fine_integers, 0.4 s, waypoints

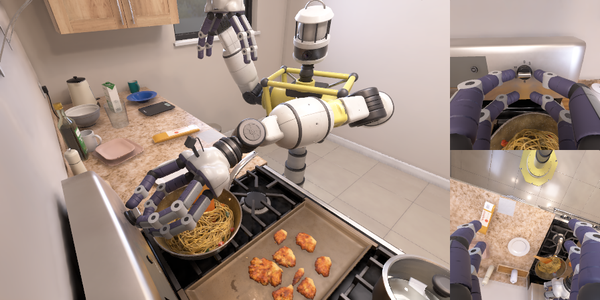R 548 -221 443, 0 0 -100, 0 100 0, 202, tips 29 -117 235, 29 116 235, -29 116 235, -29 -116 235. L 1205 -21 207, 91 -30 -29, -33 -94 -3, 43, tips 30 33 235, 29 -36 235, -29 -26 232, -29 25 232. Camera 1394 352 627, -68 -49 -55, -56 83 -4
54792,-22065,44320,15,31414,12,20170,2948,-11659,23465,2948,11636,23472,-2948,11636,23472,-2948,-11635,23472,120509,-2115,20690,23552,-4231,17581,4291,3005,3275,23474,2948,-3576,23463,-2948,-2561,23165,-2948,2499,23154

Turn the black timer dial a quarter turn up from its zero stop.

54784,-22068,44321,15,31414,12,20170,2948,-11659,23465,2948,11634,23473,-2948,11634,23473,-2948,-11634,23473,119530,-1905,20839,23560,-4187,17566,8061,2944,5734,23472,2948,-5724,23461,-2948,-5820,23429,-2948,5779,23418
